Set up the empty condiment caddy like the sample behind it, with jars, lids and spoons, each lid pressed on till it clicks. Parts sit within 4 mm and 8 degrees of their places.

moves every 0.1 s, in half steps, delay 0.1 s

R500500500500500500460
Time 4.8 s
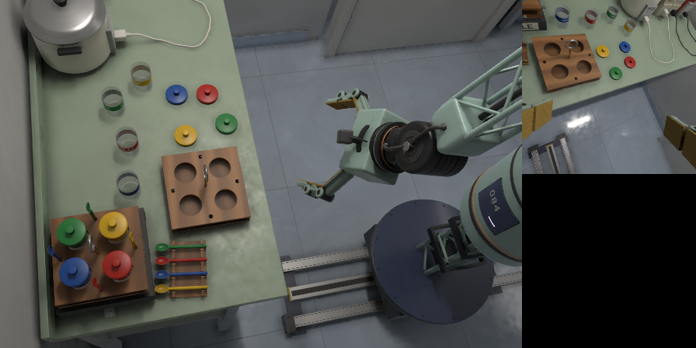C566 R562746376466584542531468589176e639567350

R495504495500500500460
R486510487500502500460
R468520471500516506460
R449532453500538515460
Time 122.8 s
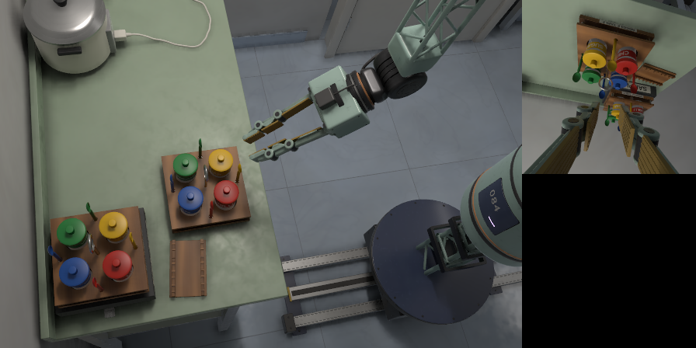C566 R531755378421556474532500405036e611590396

R498496499
R493494498499502498500
R484504494500510494500
R476522494503518487500
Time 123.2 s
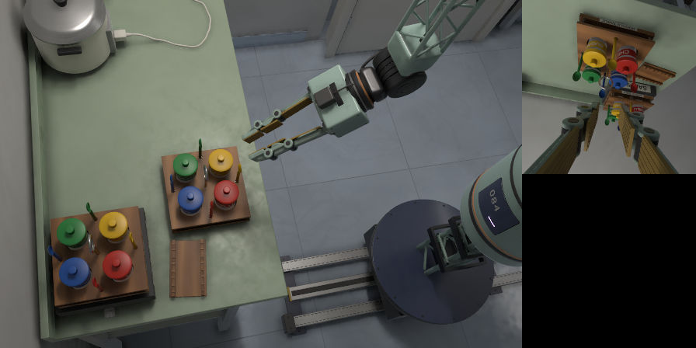C566 R530754378421556474531500405036e611589394

R478538493504524483500
R487544497503526479500
R494546500505528478500
R496546499505528478500
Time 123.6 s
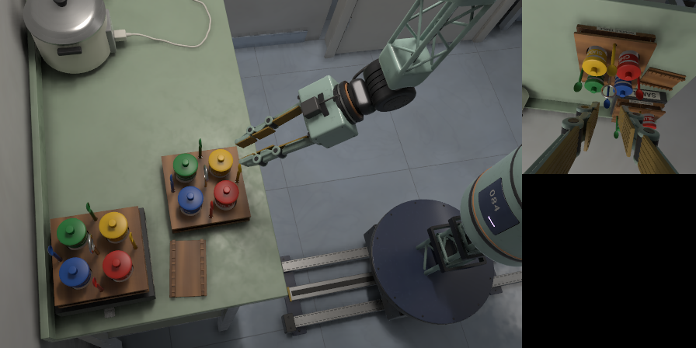C566 R526761377426566487516498401036e609590383

R495548497505526480500
R498548499504524483500
R499538498503514489500
R499524498
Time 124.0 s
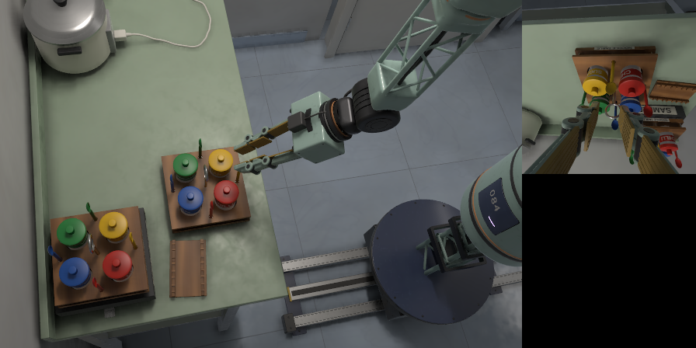C566 R525770377433574499501498400036e605592376

R501512502501502498500
hold
hold
hold
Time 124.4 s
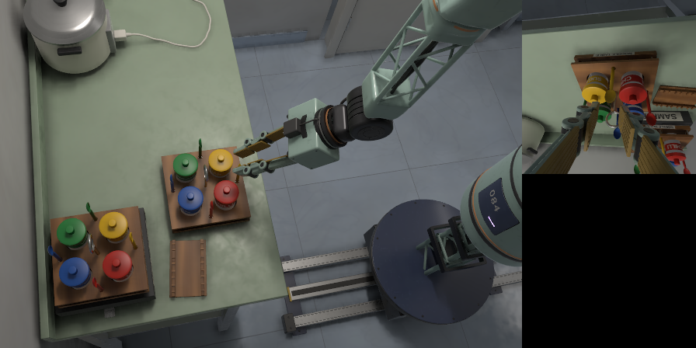C566 R525773377435576501498499400036e603594374

R500516500500496500500
R500532500500494500500
R501544502500494500500
R500540500
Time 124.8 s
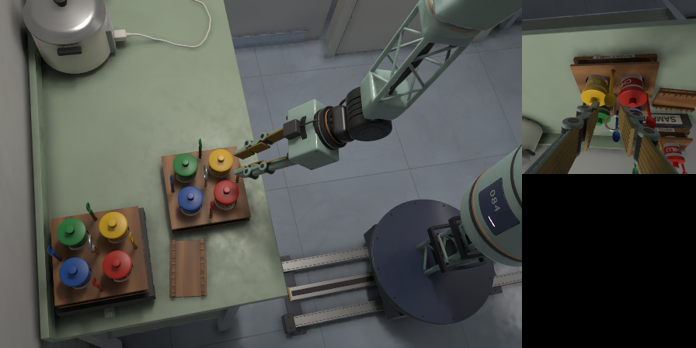C566 R525776377435576500500500400036e601596375

R500530500
R500518500
R502508499
hold
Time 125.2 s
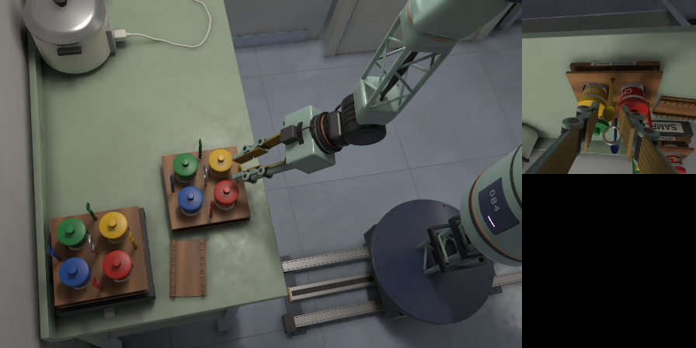C566 R525783377435576499501500400036e596602377

hold
R500500500500500500481
hold
hold
hold
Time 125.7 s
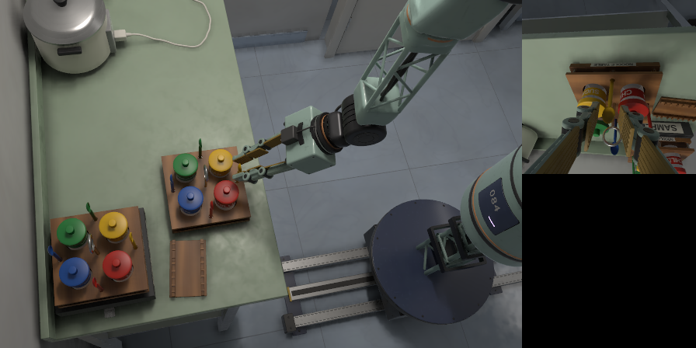C566 R525783377435576499501500400024e596602377

hold
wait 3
R502498499501500502500
R504496499501498502500
R502498501501490502500
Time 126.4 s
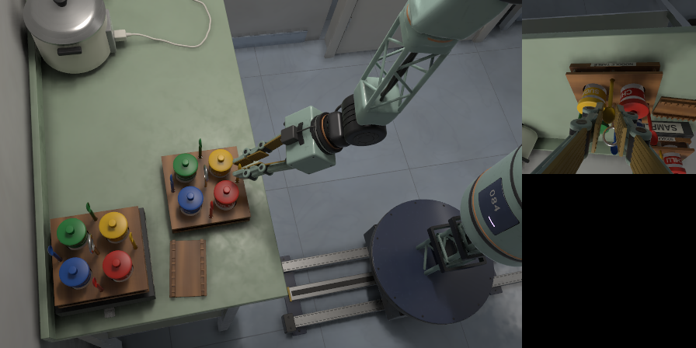C566 R525783377434575499501500400020e596602377

R501500504500480500500
R499502504498474501500
R501500502498474501500
R501500502498482501500
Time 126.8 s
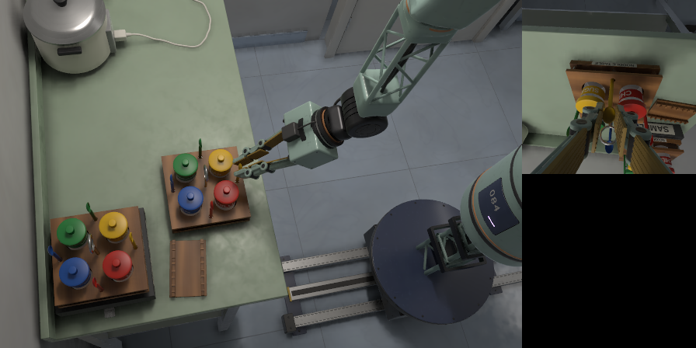C566 R525783377435575490515500401020e596602384

hold
R500502500
R500506500
hold
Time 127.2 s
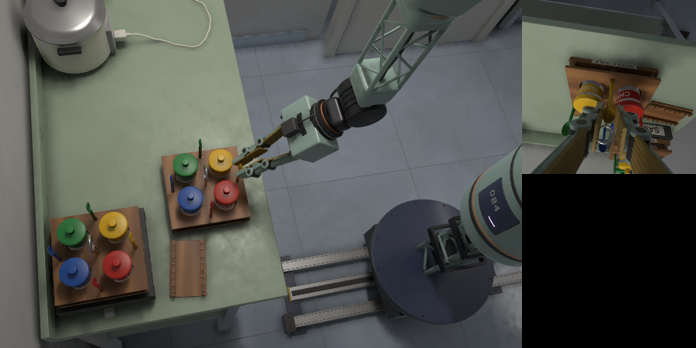C566 R525783377435575486520500402020e596603386

hold
hold
hold
R500504500
hold
hold
R500500500
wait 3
R500500500500500500516
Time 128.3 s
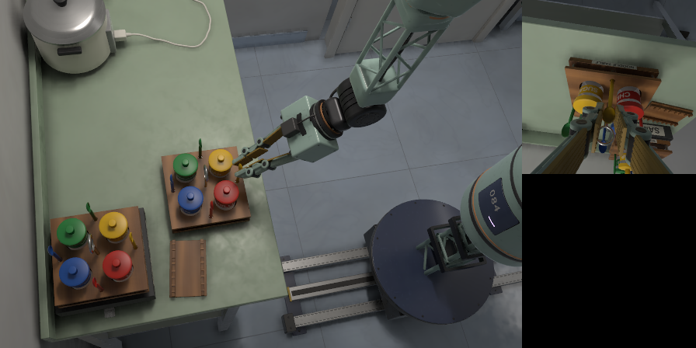C566 R525783377435575486520499402020e596603387

hold
hold
hold
hold
hold
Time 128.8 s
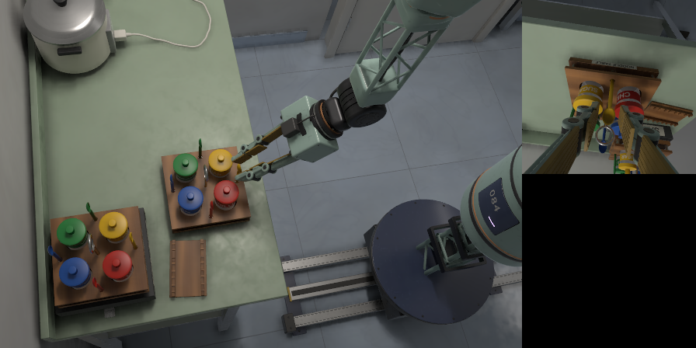C566 R525783377435575486520499402036e596603387

hold
hold
hold
hold
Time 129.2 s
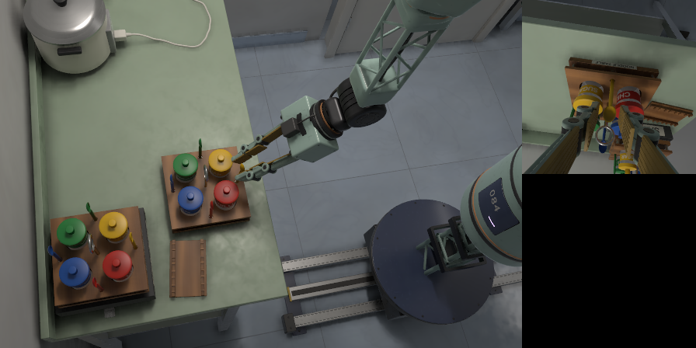C566 R525783377435575486520499402036e596603387

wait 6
R502502499501490504500
R504502499500480508500
R505502503500482508500
R504498501497486505500
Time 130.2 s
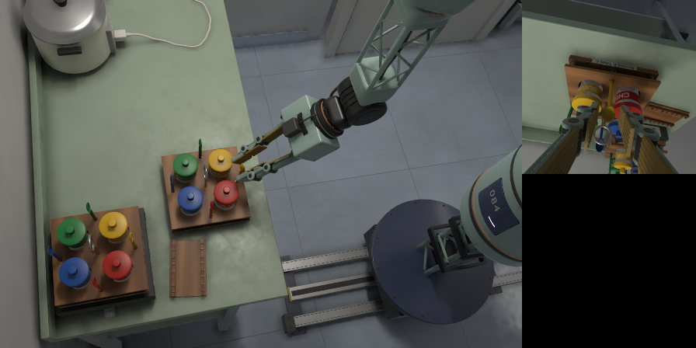C566 R526784378434573481528501404036e595605391

R502498499499492502500
hold
R500500500
hold
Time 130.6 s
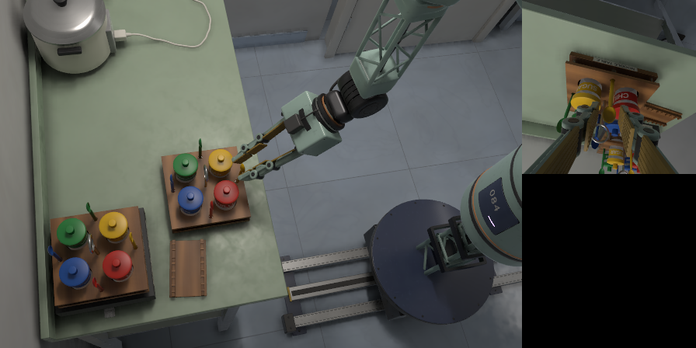C566 R526783378434572478532501405036e595605393

hold
hold
R500500500500500500481
hold
hold
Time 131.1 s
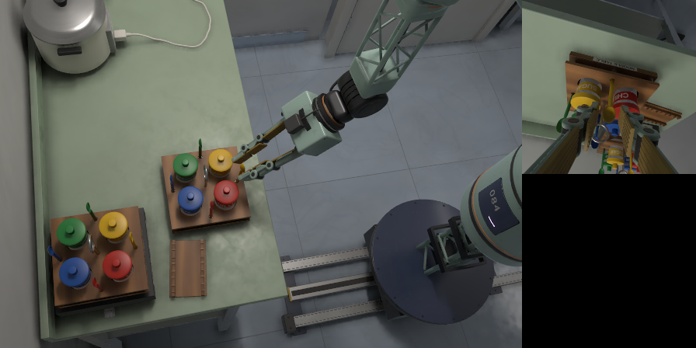C566 R526783378434572478532501405036e595605394

hold
hold
hold
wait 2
R491498498502500491500
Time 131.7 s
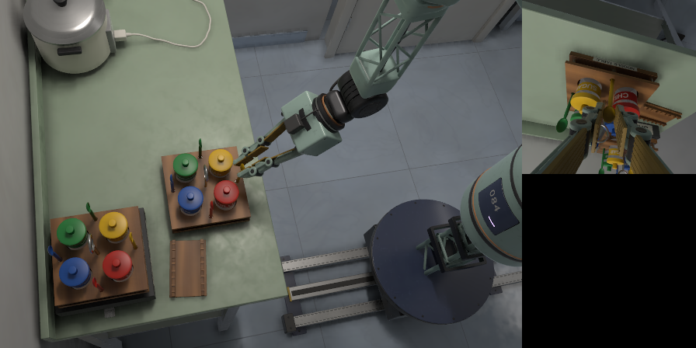C566 R526783378434572478532501405020e595605394

R485496498502502485500
R489496497503514487500
R496496499503524495500
R501498498502520499500
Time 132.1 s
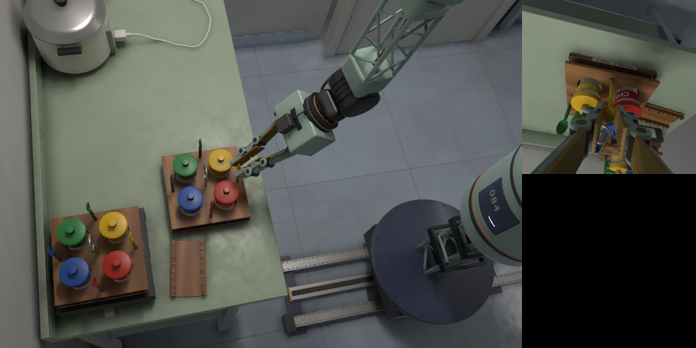C566 R524783377438577483525499403020e597602388

hold
R500504500
R500506500
hold
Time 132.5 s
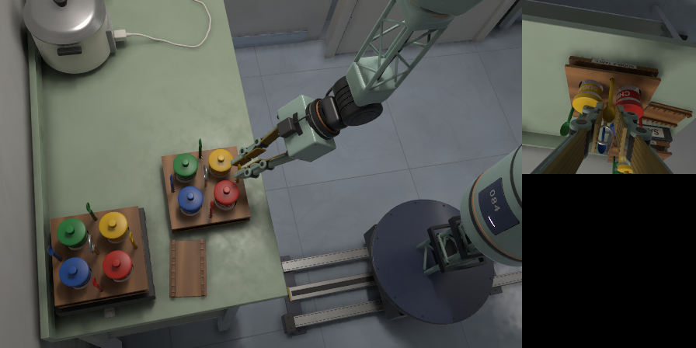C566 R524783377437577486521500402020e597602386

hold
hold
R500502500500500500516
hold
hold
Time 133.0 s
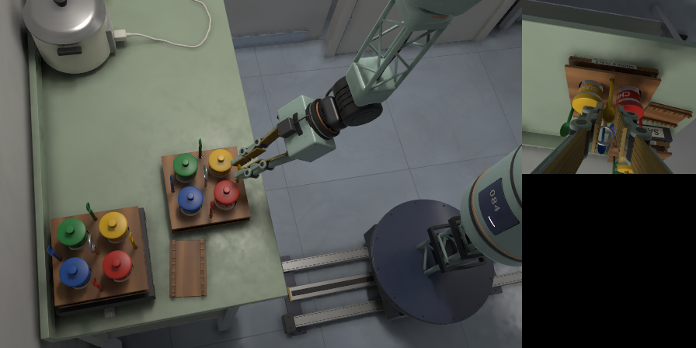C566 R524783377437576486521500402020e597602386

hold
hold
hold
hold
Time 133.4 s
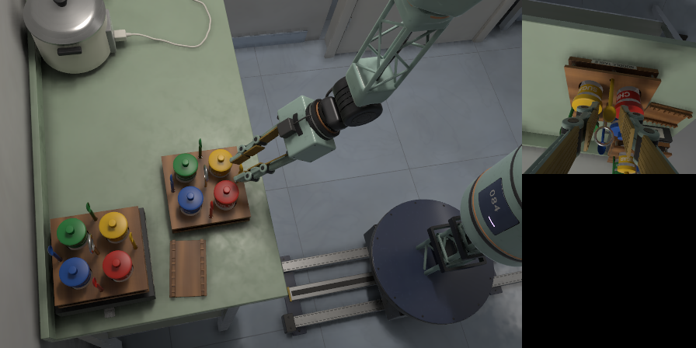C566 R524783377437576486521500402036e597602386

hold
hold
hold
hold
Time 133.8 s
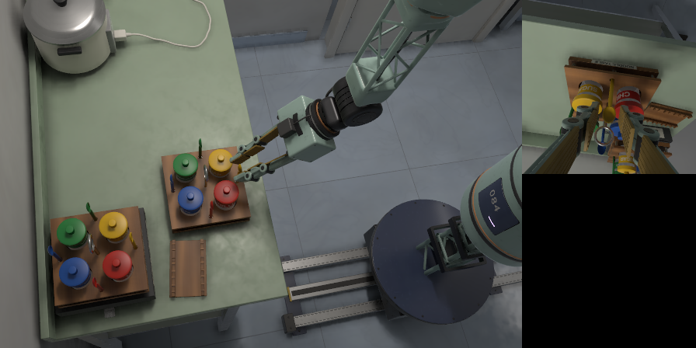C566 R524783377437576486521500402036e597602386

hold
hold
hold
hold
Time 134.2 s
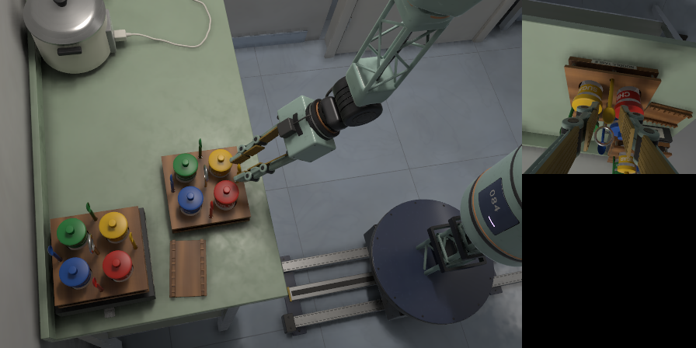C566 R524783377437576486521500402036e597602386

hold
hold
R500488500
R500474500501500502500
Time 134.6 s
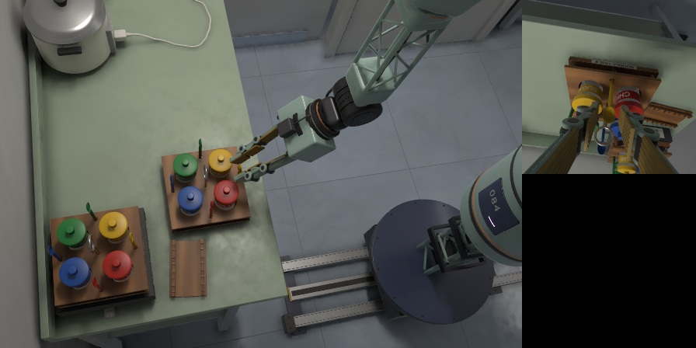C566 R524783377437576486521500402036e597602386

R507450502500500508500
R513432503496500517500
R519418503494500526500
R524416504493500531500
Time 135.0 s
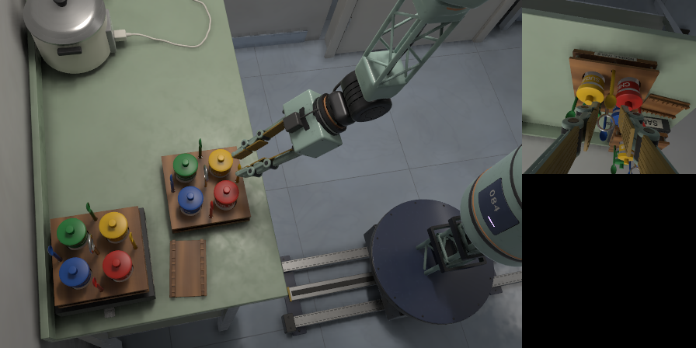C566 R526774377433573486521500402036e602596386

R522424505493500529500
R517434504494500524500
R511454501496500516500
R504472499
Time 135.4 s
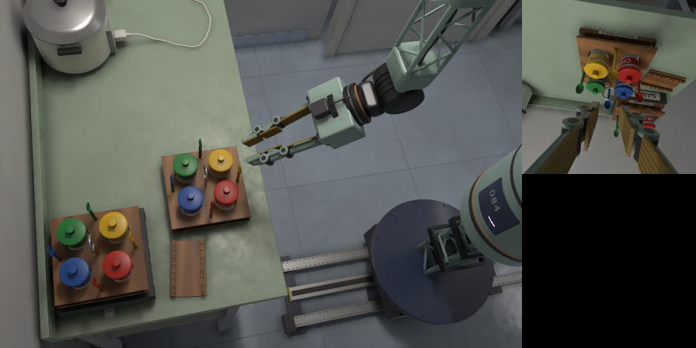C566 R530758378421559484520500402036e608591390

R500488500
hold
hold
hold
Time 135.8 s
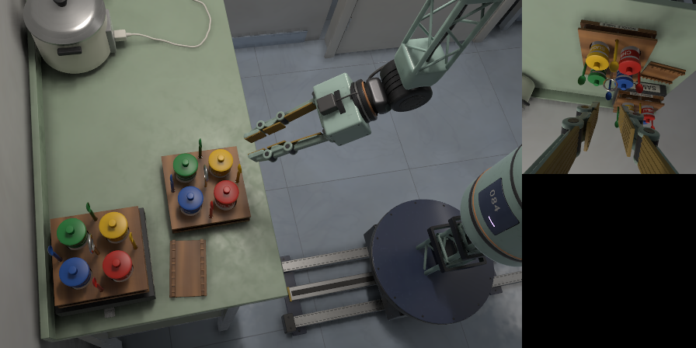C566 R531755378419556483520500402036e610590390

hold
hold
hold
hold
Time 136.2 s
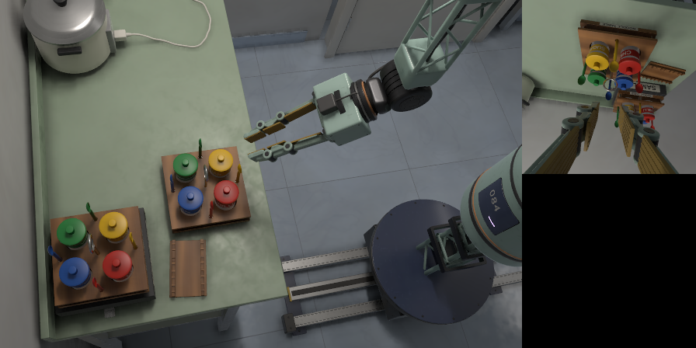C566 R531755378419556483520500402036e610590390

hold
hold
hold
hold
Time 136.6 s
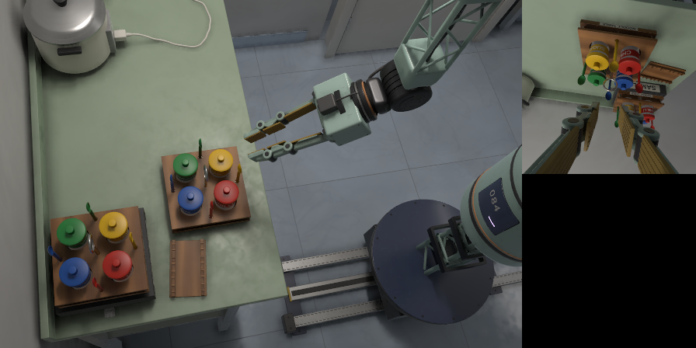C566 R531755378419556483520500402036e610590390

done
